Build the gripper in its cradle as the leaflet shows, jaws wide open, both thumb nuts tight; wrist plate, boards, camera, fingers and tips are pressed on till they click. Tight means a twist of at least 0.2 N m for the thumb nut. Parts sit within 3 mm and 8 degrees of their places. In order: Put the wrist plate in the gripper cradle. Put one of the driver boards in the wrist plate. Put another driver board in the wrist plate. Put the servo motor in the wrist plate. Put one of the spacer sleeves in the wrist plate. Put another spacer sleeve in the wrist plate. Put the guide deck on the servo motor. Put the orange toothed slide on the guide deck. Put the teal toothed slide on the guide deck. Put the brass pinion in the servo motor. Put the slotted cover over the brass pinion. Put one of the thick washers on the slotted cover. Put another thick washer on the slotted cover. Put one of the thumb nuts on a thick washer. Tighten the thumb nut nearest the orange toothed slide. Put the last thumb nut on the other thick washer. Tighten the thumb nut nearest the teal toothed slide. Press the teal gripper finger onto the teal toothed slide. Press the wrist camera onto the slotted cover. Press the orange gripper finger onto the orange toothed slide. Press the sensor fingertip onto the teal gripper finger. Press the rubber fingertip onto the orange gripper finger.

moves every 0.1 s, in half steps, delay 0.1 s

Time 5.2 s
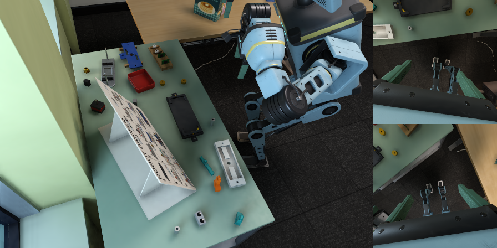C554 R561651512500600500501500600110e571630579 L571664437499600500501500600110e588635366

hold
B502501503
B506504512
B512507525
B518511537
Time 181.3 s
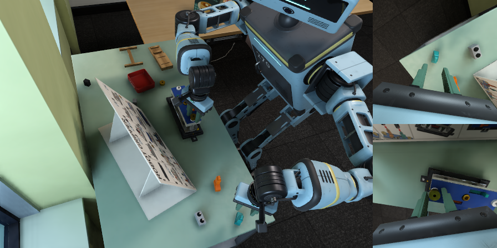C554 R529696396499600501422499562032e520647471 L569697310499600500406499535036e646647318

R500500500500430498481
R500502500500466500500
hold
hold
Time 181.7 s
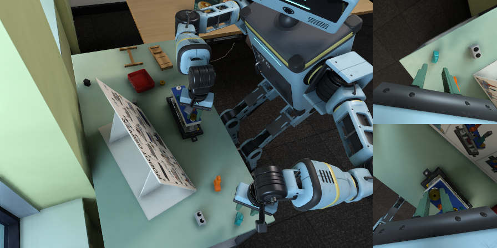C554 R529696396500600501401500515023e520647471 L569697310499600500406499535036e646647318

R500500500500522500500
R500500500500558500500
R500500500500588502500
R500500500500608502500
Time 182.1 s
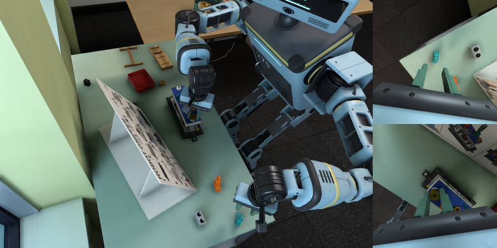C554 R529696396500600501409500542023e520647471 L569697310499600500406499535036e646647318

R500500500500614502500
R500500500500616502500
R500500500500618502500
R500500500500618502500
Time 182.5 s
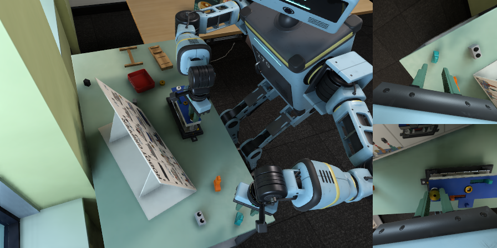C554 R530696396501600501471499596023e520648471 L569697310499600500406499535036e646647318

R500500500500618502500
R500502500500616504500
R500502500500616504500
R500502500500618502500
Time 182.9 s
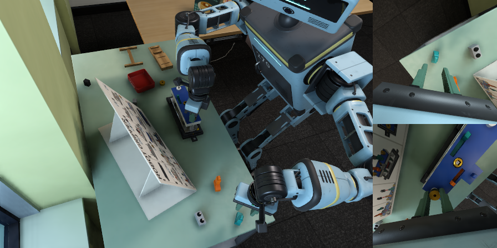C554 R529696396500600501555499583023e520648471 L569697310499600500406499535036e646647318

R500502500500618502500
R500502502500618502500
R500502502500618502500
R500502502500618502500
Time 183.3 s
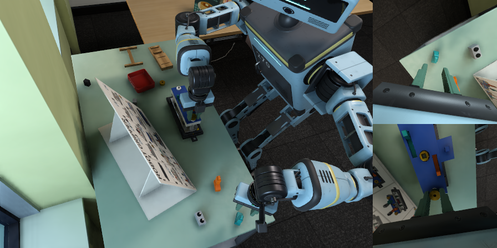C554 R529696396500600501599500510023e520649471 L569698310499600500406499535036e646647318

R500502502500616502500
R500502502500618502500
R502502502500620502500
R502502502500618502500
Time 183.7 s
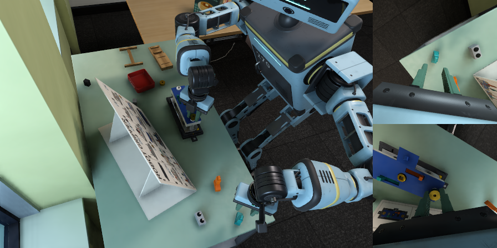C554 R529696396500600501572500430023e520650471 L569698310499600500406499535036e646647318

R502502500500618502500
R500502500500622502500
R498502500500622502500
R500500500500620500500
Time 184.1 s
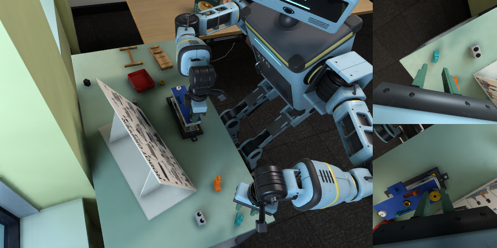C554 R530696396499600501492501400025e520651471 L569697310499600500406499535036e646647318

R500500500500612500500
R500500502500600500500
R500500500500572500500
R500500500500534500500
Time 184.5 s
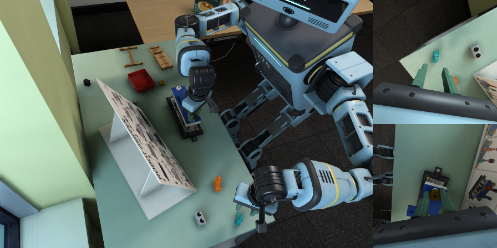C554 R529696396500600501425500434025e520652471 L569698310499600500406499535036e646647318

hold
hold
R500500502500500500514
R500500500500500500509
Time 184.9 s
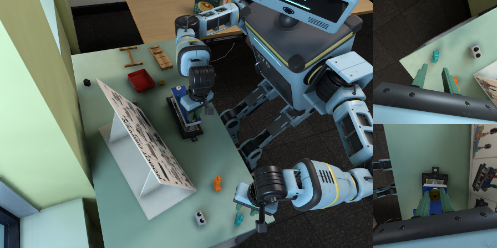C554 R529696396500600501420500440023e520652471 L569697310499600500406499535036e646647318

R500500500
hold
R500500500500496500500
R500500500500474500500
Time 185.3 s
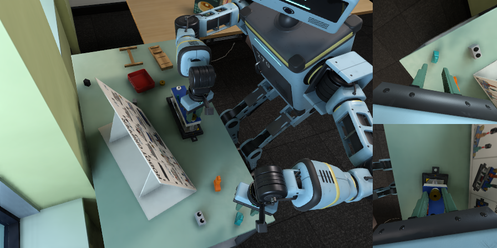C554 R529696396500600501420500440032e520652471 L569697310499600500406499535036e646647318

R500500500500448500500
R500500500500428500500
R500500500502420500500
R500500500502426500500
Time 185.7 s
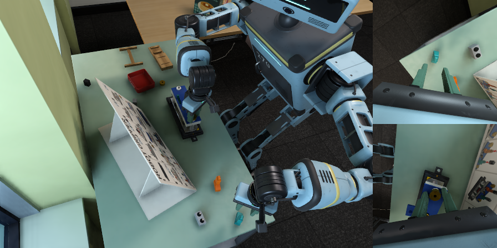C554 R529696396500600501451501413032e520651471 L569697310499600500406499535036e646647318

R500500500500440500500
R500500500500466500500
R500500500500488500500
hold
